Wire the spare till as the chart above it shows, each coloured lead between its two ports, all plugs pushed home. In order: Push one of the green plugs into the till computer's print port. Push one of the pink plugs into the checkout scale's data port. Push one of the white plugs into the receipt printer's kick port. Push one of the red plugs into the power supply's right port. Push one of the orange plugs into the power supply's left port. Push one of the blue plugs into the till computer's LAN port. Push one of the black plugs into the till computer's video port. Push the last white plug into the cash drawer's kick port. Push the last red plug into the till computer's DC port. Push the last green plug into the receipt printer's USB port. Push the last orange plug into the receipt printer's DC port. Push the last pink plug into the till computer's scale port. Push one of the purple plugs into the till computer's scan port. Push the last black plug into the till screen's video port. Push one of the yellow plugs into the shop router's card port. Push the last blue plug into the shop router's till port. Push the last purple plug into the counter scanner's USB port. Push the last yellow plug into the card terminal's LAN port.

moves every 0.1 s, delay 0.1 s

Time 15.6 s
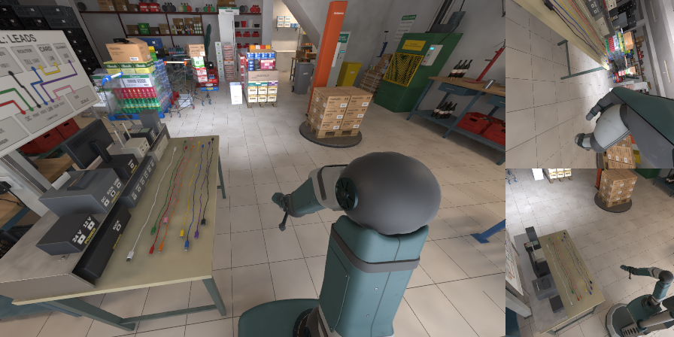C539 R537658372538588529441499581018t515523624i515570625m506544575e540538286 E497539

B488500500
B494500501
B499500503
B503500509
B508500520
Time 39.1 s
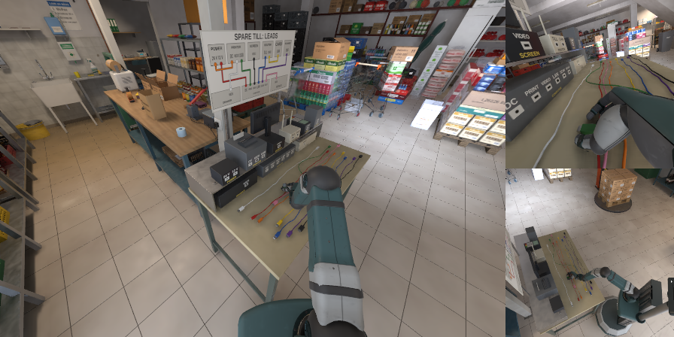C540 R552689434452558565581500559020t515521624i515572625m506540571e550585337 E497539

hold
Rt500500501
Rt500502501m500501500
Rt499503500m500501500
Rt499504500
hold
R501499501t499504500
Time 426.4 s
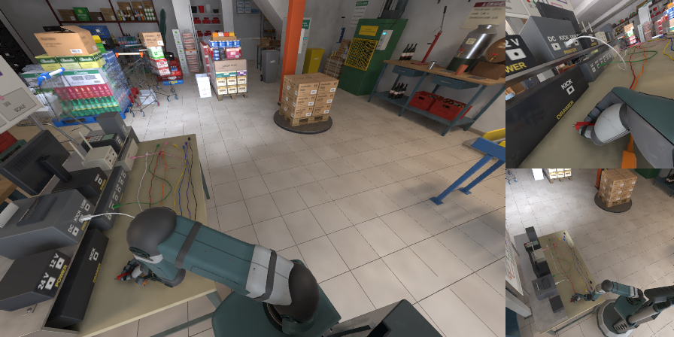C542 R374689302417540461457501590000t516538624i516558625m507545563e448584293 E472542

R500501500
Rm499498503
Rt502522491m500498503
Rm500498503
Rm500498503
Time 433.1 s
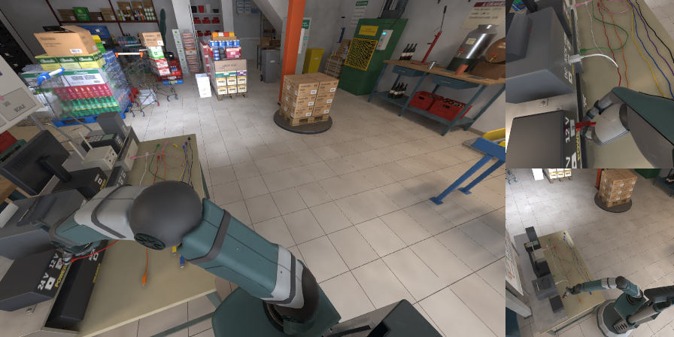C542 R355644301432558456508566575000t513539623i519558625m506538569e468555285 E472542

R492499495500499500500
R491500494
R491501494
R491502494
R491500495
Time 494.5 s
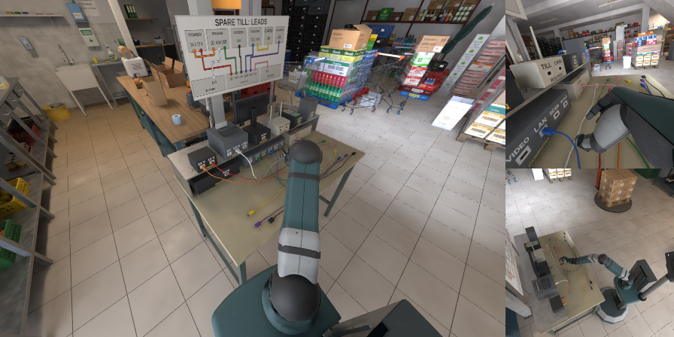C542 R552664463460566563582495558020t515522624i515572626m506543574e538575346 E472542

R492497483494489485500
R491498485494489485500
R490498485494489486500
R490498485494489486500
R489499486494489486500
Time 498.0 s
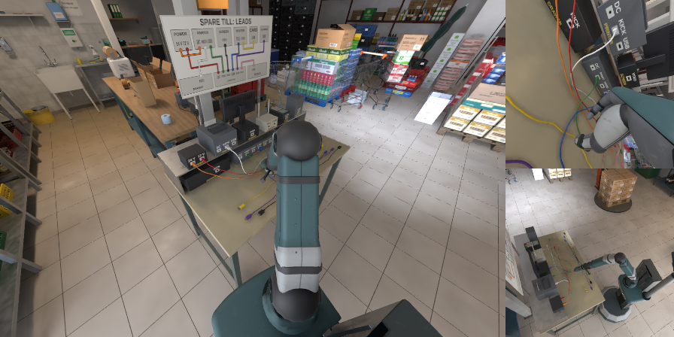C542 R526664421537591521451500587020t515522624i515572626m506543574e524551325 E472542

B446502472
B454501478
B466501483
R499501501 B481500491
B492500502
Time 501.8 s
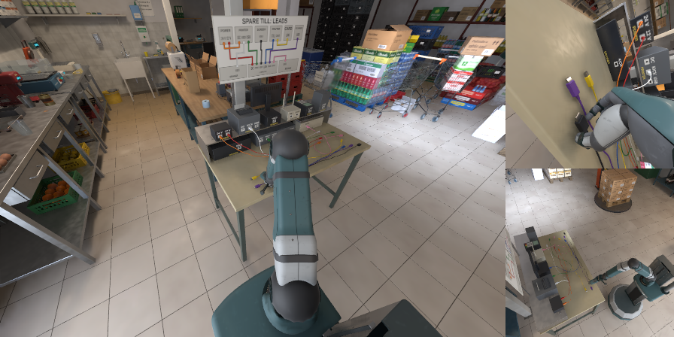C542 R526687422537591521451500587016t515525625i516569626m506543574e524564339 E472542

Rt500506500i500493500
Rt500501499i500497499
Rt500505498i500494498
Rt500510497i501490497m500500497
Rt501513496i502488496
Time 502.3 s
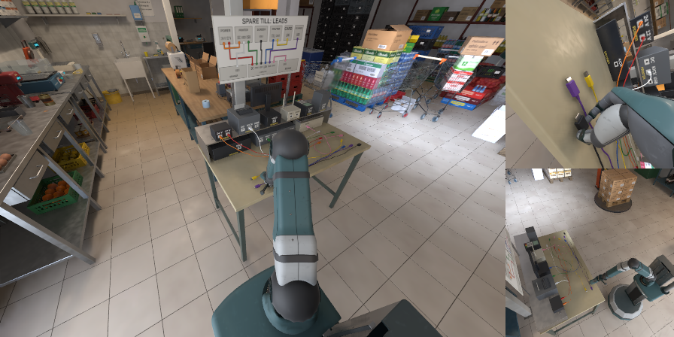C542 R526687422537591521451500587008t515530625i515563626m506543574e524564339 E472542

R500500502499503502500m500500497
R500500506497508507500t501513496i502488496m500500497
R501500509495512510500m500500497
R501500509495514511500t501512497m500500497
R501499508496514512500
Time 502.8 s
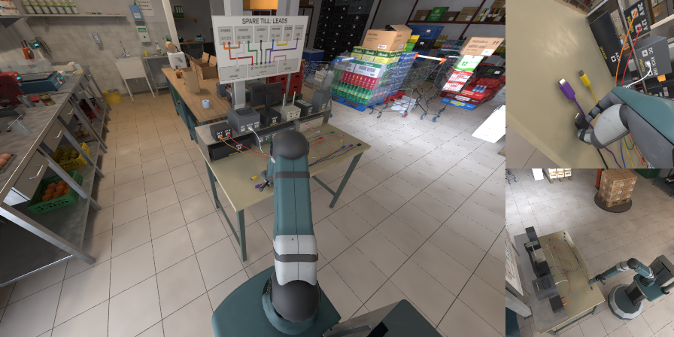C542 R526687424531594514460500592006t515532624i516562625m506544569e524565340 E472542

R500500508496515511500m500500497
R500500508497515511500
R501500507498515511500
R501501507499515511500m500500497
R500501506499515511500
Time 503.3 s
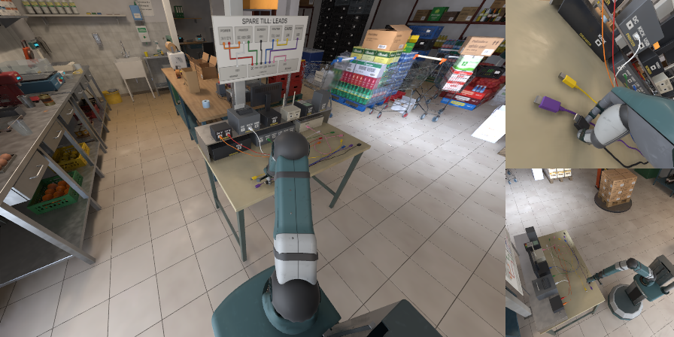C542 R526687427512599502486500599007t515531624i516562625m506544566e526567342 E472542

R500501506500515511500
R501502506501515510500m500501499
R501502506501515510500
R501502506501515511500
R501502506502515511500
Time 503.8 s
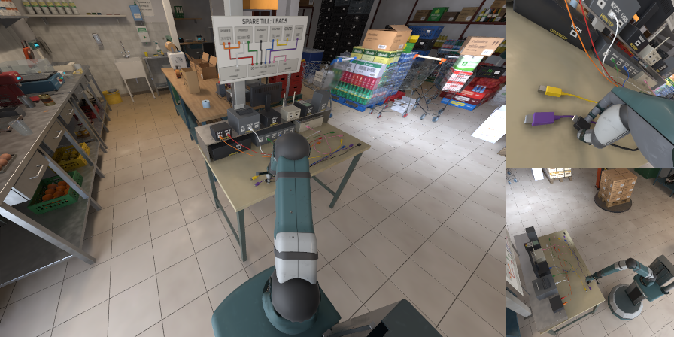C542 R525687430492600501514500599007t515531624i516562625m507545563e527568343 E472542

R501502506503514511500
R500503506504514511500
R500503505505514511500
R500502505505514511500
R500503506506513511500
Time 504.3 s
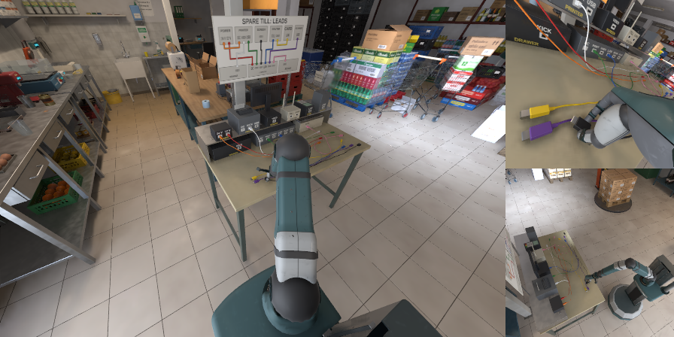C542 R525687434474596511540500592007t515531624i516562625m507545563e528570344 E472542

R500503506507513511500
R499503505508513512500
R499504506508512512500
R499504506509511511500
R499504507510510511500
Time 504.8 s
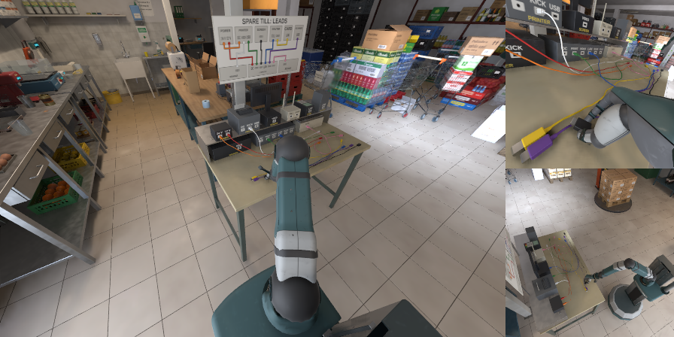C542 R524687438459586531561500580007t515531624i516562625m507545563e528572346 E472542

R499505507511510512500
R499505507512509512500
R499505507512508512500
R499505507513507512500
R498506508513506511500
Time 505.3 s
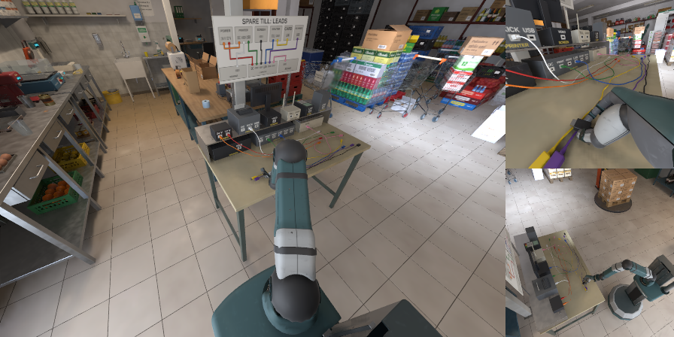C542 R524688442450568554574500568007t516531625i516562625m507545563e528578349 E472542

R498506509514505511500
R498505509514505511500
R499504507512503509500
hold
hold
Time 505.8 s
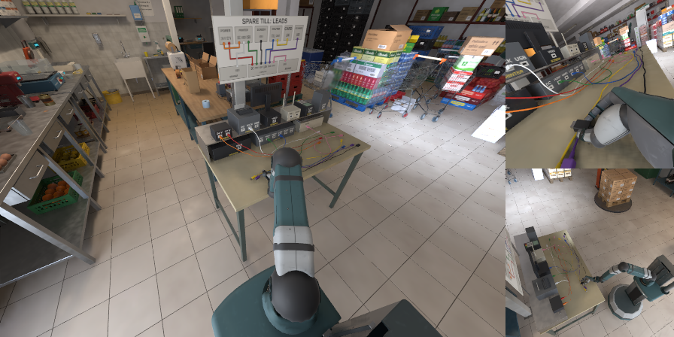C542 R523689447445542572580500560006t516531625i516561625m507545563e528589354 E472542

R500502500500500500500
hold
hold
Rt501520493i503482493
Rt502527489i504475489
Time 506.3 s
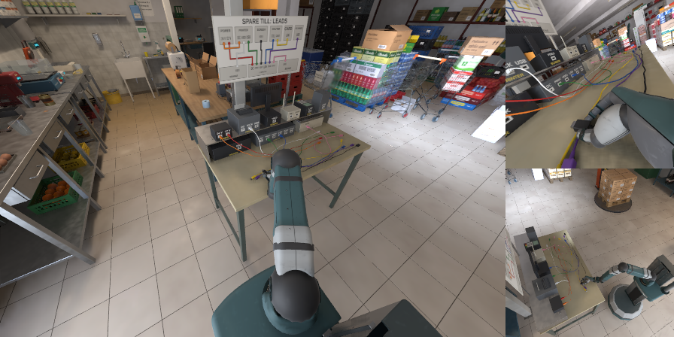C542 R523689447445541573580500560007t516531625i516562625m507545563e528590355 E472542

Rt502528489i504474489
R500501500i503474489
hold
hold
hold
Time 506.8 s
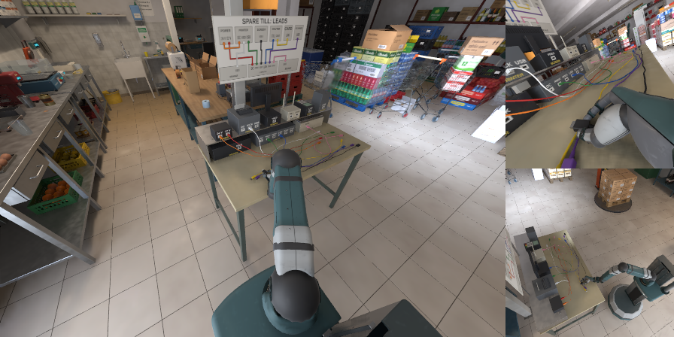C542 R523689447445541573580500560006t516532624i518562625m507545563e528590355 E472542

Rm499497503
hold
Rm499498503
Rm500498503
Rm500498503
Rm500497503
Rm500497503
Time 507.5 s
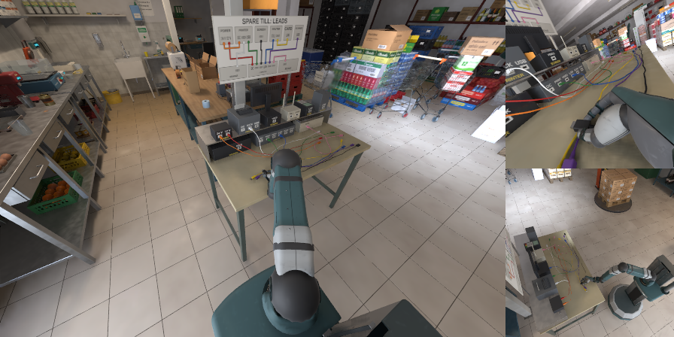C542 R523689447445540573580500560004t516532624i517562625m506540568e528590355 E472542

hold
hold
R500495499
R500487499
R500477500
R502471498
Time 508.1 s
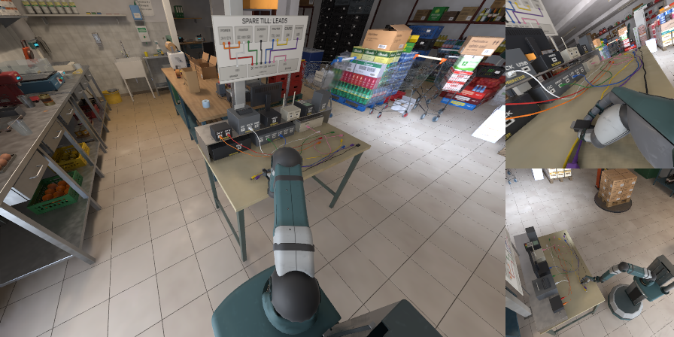C542 R523685447445541573580500560002t515532624i517562625m506538571e528587354 E472542

R509464493499501499500
R517461485498502498500
R526465477497503496500
R533472471495504496500
R537478469494505495500
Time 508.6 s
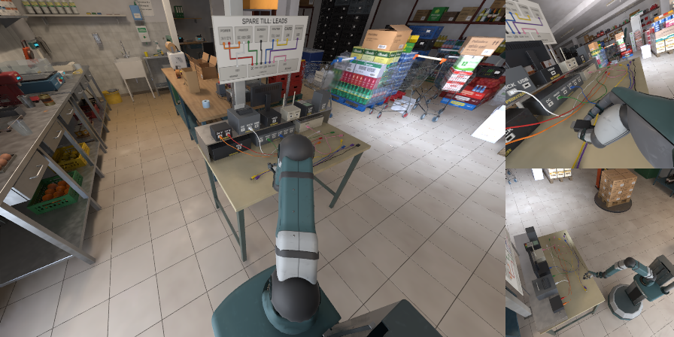C542 R532667439450546574582499557002t514532624i517562625m506538571e530570344 E472542

R538481468494505495500
R535484470495505495500
R531487474496505496500
R525490480496504497500
R519492485497503498500
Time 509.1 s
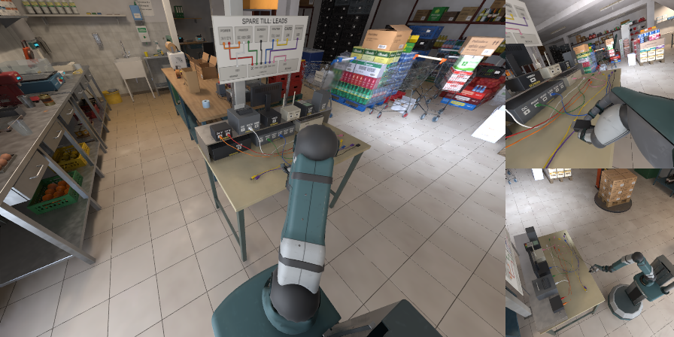C542 R550659424460556573587497549002t514532624i517562625m506538571e537556331 E472542

R511496492498501498500
R504499498499500499500
hold
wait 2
R501500499
B507500501
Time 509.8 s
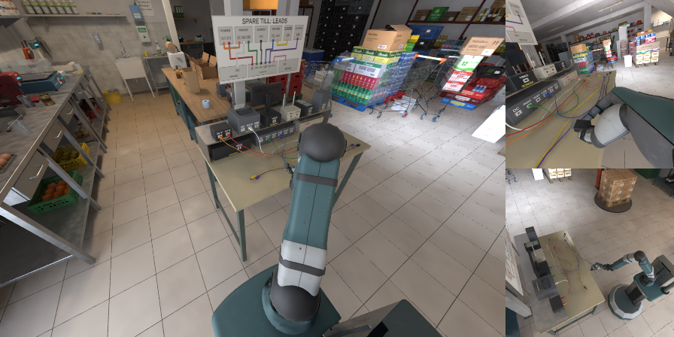C542 R553657421463558572588497548002t514532624i517562625m506538571e538553327 E472542

R501500500500500500500 B519500501
B532500499
B544500498
B553500498
B560500498
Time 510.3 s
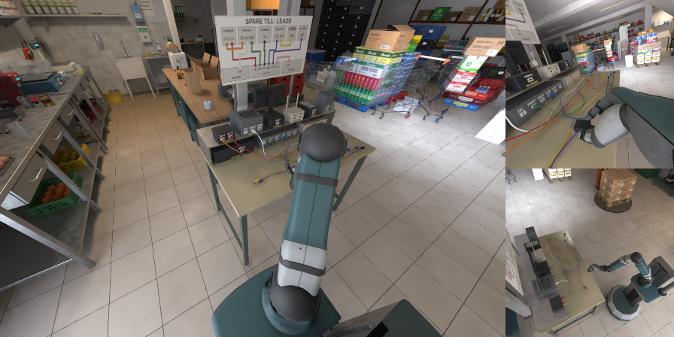C542 R554657421463558572588497548002t514532624i517562625m506538571e538553327 E472542

B563500498
B564500499
B560500499
B554500499
B545500500
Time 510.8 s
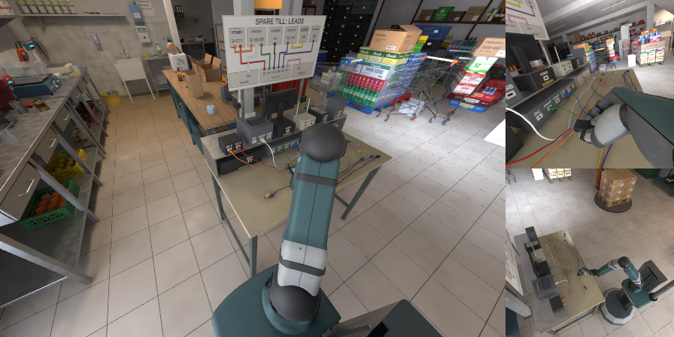C542 R554657421463558572588497548002t514532624i517562625m506538571e538553326 E472542

B533500500
B520500500
hold
hold
R500499499
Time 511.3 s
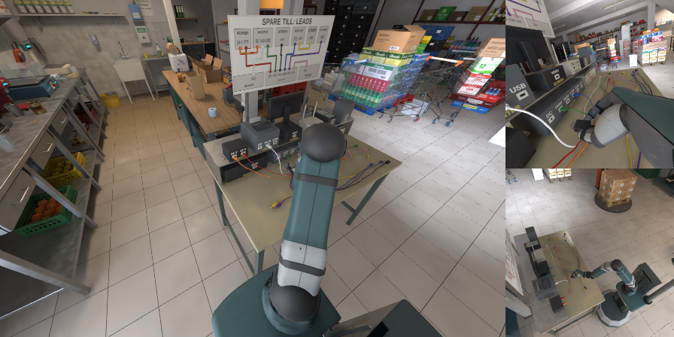C542 R554657421463558572588497548002t514532624i517562625m506538571e538553326 E472542

hold
hold
hold
hold
hold
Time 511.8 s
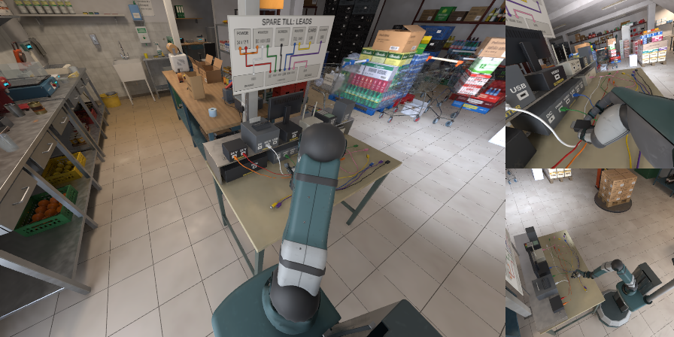C542 R554657421463558572588497548002t514532624i517562625m506538571e538553327 E472542

hold
R509501508500501500500
R519502517500503500500
R528503525500504500500
R533504529500504500500
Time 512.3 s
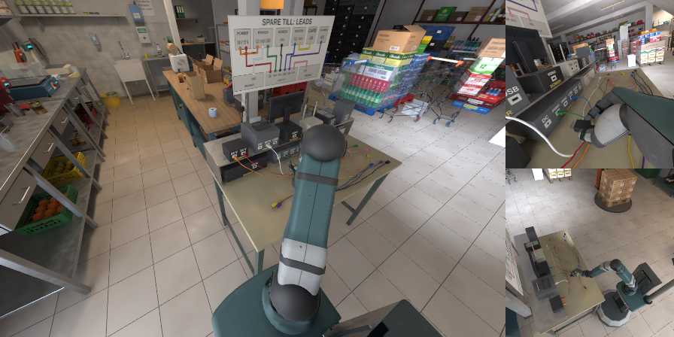C542 R559658426464558573589497545002t514532624i517562625m506538571e539555328 E472542

R535507532500504500500
R534511534500504500500
R533516535500503500500
R530520536500503500500
R527522536
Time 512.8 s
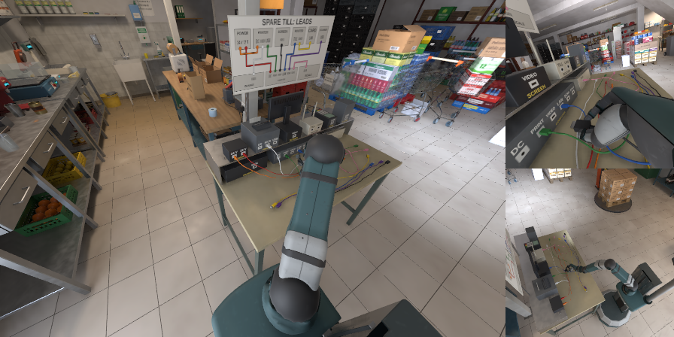C542 R576664444469558575592498540002t514532624i517562625m506538571e547566338 E472542

R524524537501502500500
R518523538501501501500
R511521539
R501515535500499501500
R494509528500498501500
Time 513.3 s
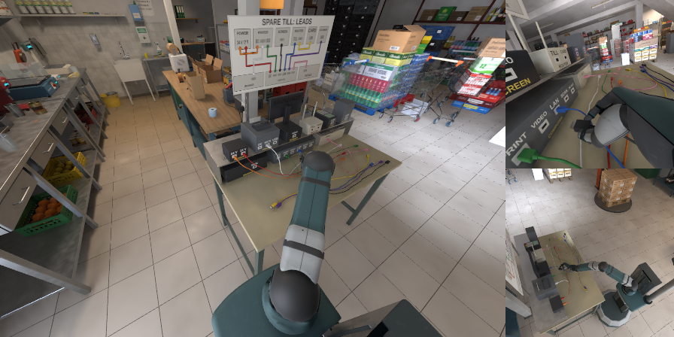C542 R584676465469558576592499539002t514532624i517562625m506538571e552588349 E472542

R492504521
R492503516501499500500
R494503513501499500500
R495502509
R498500505
